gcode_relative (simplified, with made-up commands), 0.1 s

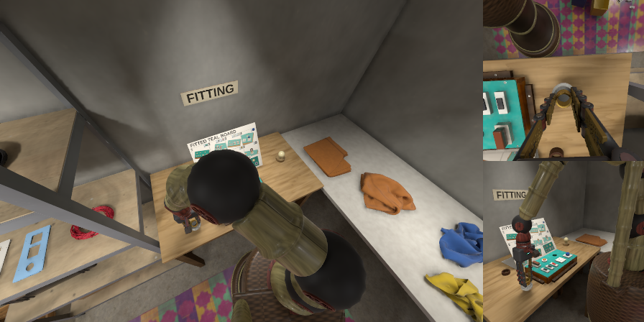R 298 408 78, 0 1 -100, -34 94 1, 33. Base. Camera 46 188 913, 60 -5 -80, -8 -100 0

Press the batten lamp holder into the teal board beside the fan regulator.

G91 G1 X9.2 Y-12.7 Z12.3 A0.0 B0.0 C0.0 S21.8
